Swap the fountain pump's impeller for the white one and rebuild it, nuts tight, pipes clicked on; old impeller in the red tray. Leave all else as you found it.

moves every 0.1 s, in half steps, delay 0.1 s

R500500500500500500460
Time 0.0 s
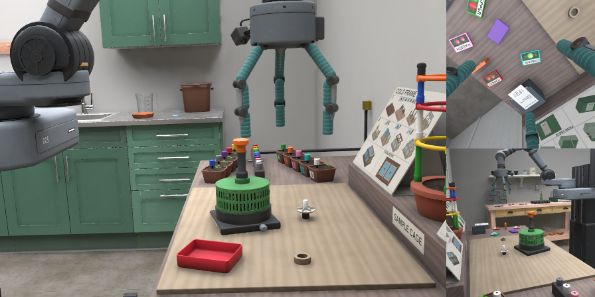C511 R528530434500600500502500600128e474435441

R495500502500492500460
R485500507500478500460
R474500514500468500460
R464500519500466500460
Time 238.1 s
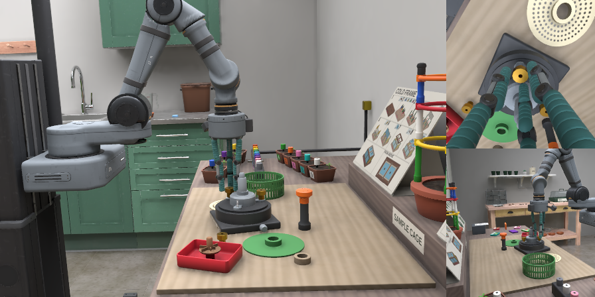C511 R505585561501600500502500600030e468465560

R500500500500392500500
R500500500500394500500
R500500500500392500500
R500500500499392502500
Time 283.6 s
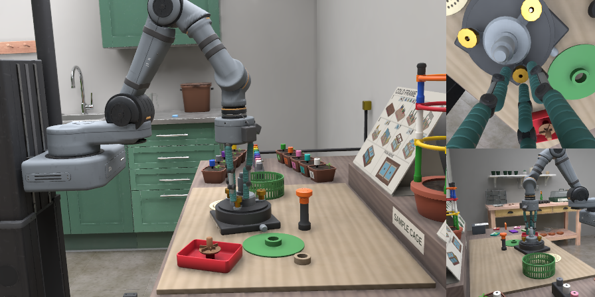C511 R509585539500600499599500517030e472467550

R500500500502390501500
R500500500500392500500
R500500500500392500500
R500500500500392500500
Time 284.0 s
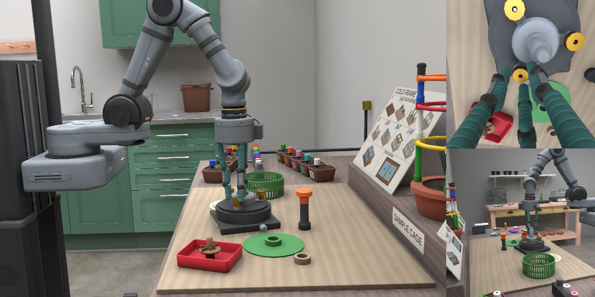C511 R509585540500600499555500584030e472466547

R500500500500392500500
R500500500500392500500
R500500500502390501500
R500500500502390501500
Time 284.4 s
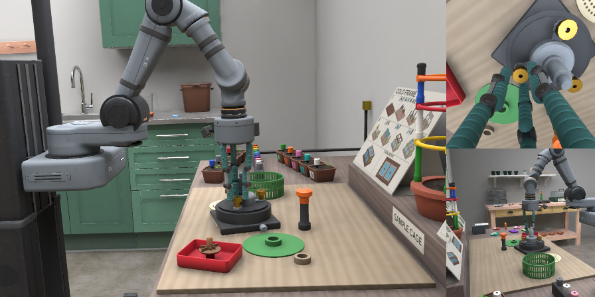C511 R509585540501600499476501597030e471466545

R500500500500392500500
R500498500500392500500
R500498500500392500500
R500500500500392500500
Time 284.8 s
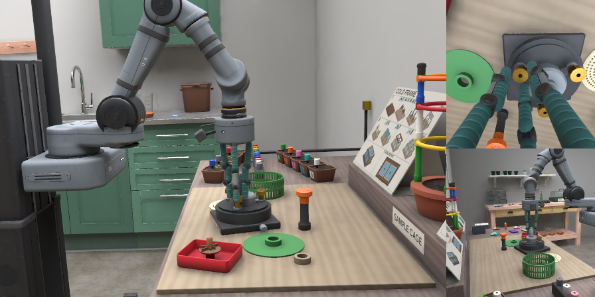C511 R509585539500600500413500549030e470467542

R500500500500392500500
R500500500500390500500
R500500500500390500500
R500500500500390500500
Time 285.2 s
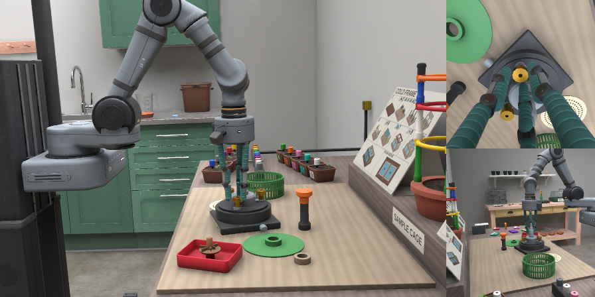C511 R509585539500600500405500469030e470467540

R500500500500392500500
R500500500500396500500
R500500500500420500500
R500500500500452500486
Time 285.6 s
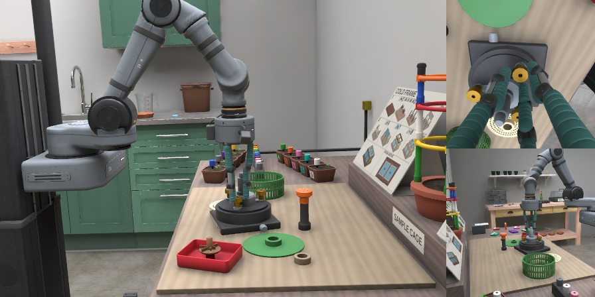C511 R509585539500600500454500411030e469468538

R500502500500478500500
hold
hold
R500502500500500500500
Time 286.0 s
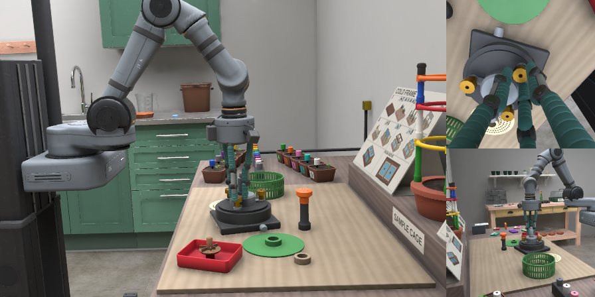C511 R509585539500600500468500405024e469468538

hold
hold
R500502500500546500490
R500502500500590500500
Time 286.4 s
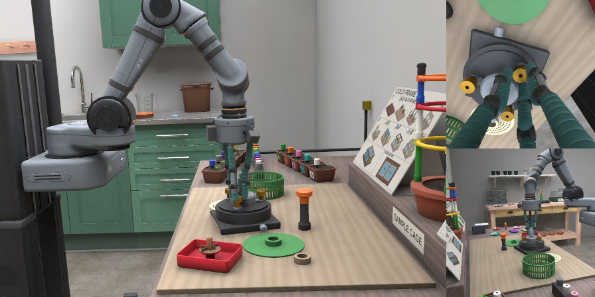C511 R509585539500600500465500407024e469468538

R500502500500606500500
R500502500500608500500
R500502500500610500500
R500502500500610500500
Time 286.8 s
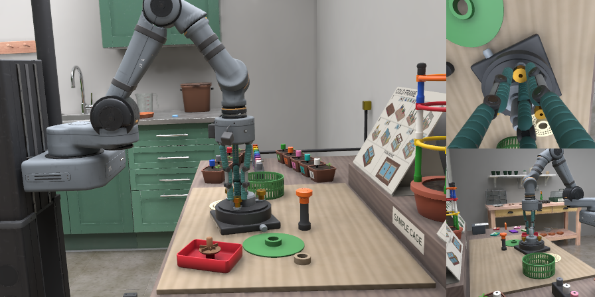C511 R509585539500600500409500459024e470468539

R500502500500608500500
R500502500500608500500
R500500500501610498500
R500500500501610498500
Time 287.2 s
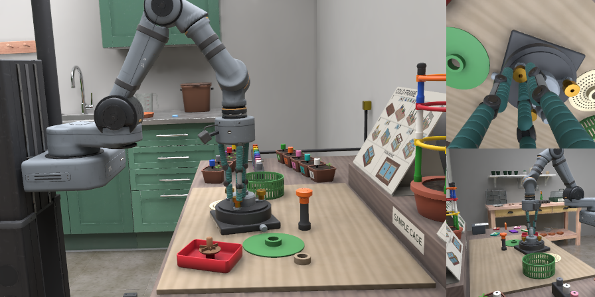C511 R509585539500600500408500538024e470467541

R500500500500608500500
R500502500500606500500
R500500500500606500500
R500500500500608500500
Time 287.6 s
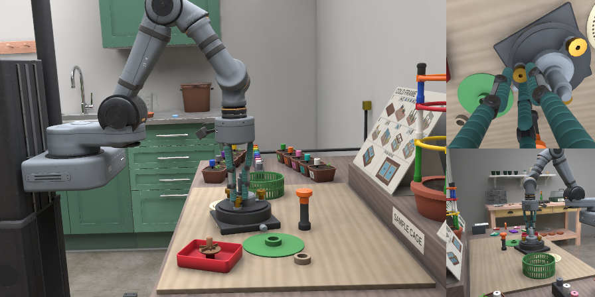C511 R509585539500600500464500593024e471467543

R500500500500608500500
R500500500500606500500
R500500500500608500500
R500500500500608500500
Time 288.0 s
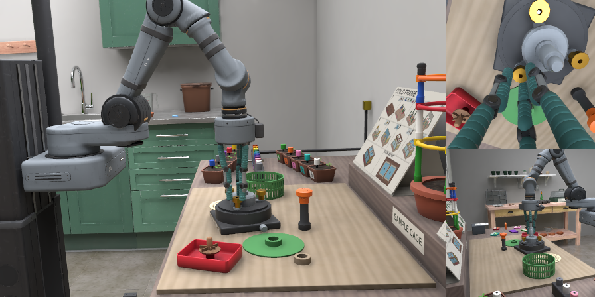C511 R509585539500600500543500590024e471466546

R500500500500606500500
R500500500500608500500
R500500500500608500500
R500500500500604500500
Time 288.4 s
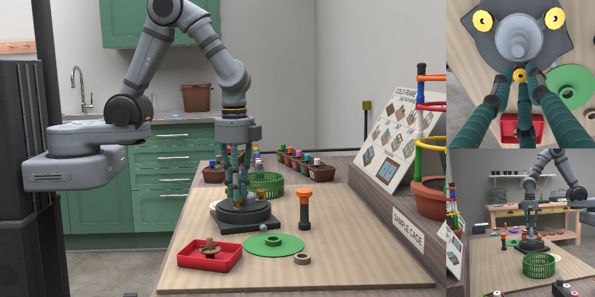C511 R509585539500600500595500531024e472467548

R500500500500586500500
R500500500500564500500
R500500500500556500500
R500500500500554500500
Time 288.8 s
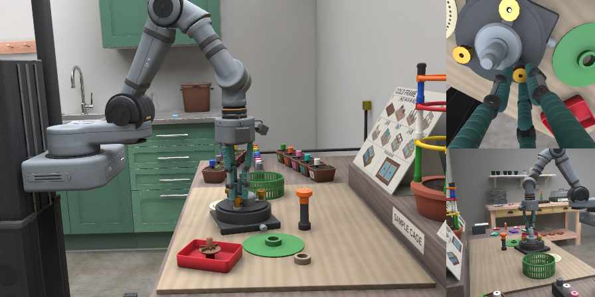C511 R509585539500600500596500472024e472467550

R500500500500554500500
R500500500500552500500
R500500500500494500500
hold
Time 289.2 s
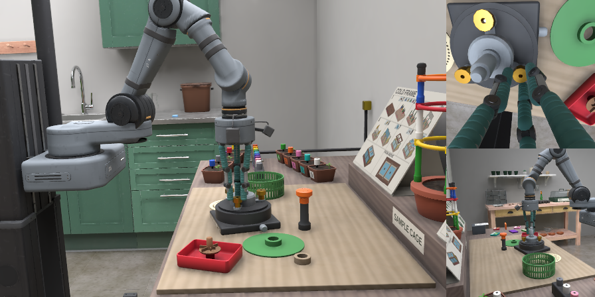C511 R509585539500600500581500442024e472467552

hold
hold
hold
R500500500500496500510
R500500500500496500507
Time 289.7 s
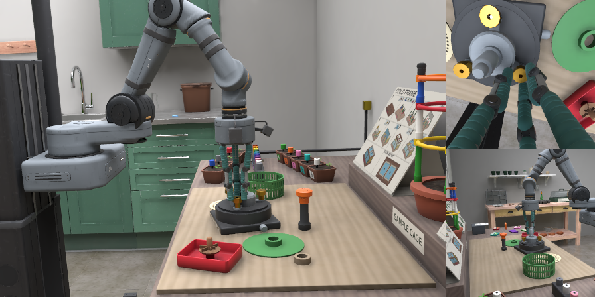C511 R509585539500600500587500451023e472467551

hold
hold
R500498500
R500478500
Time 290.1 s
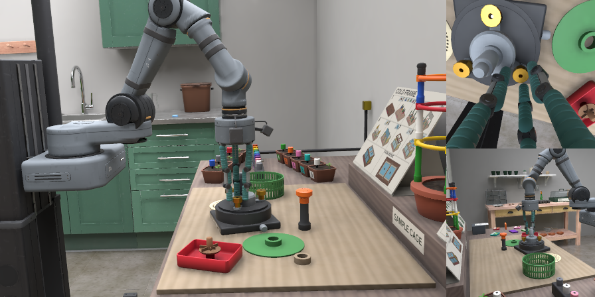C511 R509585539500600500588500452031e472467551

R500452500
R500424500500502500500
R500410500500504500500
R501424504500506500500
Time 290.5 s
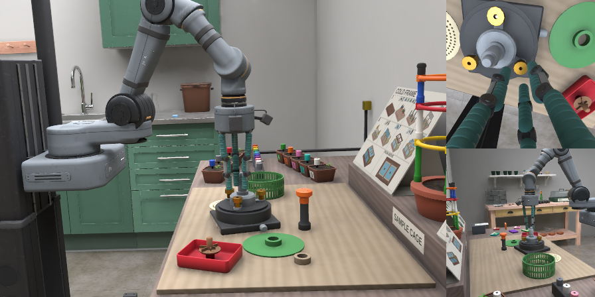C511 R509575539500600500588500452031e466464553

R503450514500506500540
R510478538501506503540
R516498563501506503540
R523512585500506500540
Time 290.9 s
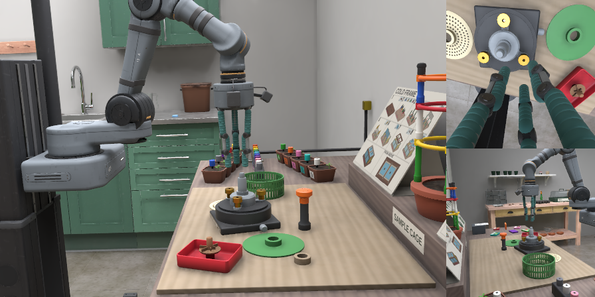C511 R510563543500600500586500448037e460462556

R526520599500506500540
R528524606500506500539
R530528606500504500500
R528530606501504498500
